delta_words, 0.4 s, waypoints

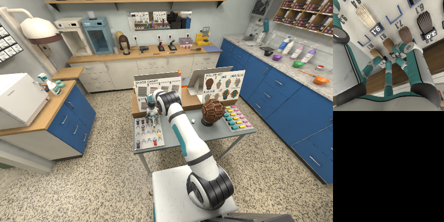R -129 858 673, 0 100 0, -18 0 98, 98, tips 0 -119 127, 26 -8 146, 14 26 148, -13 18 147, -25 -8 146. Base. Head -11 48. Camera 906, 0 75 67, 100 0 0

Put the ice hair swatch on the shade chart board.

R right 1 up 11 near 1 tipaway 0 close 4t500500500i501500499m499492499r500500500l500500500 B500500500
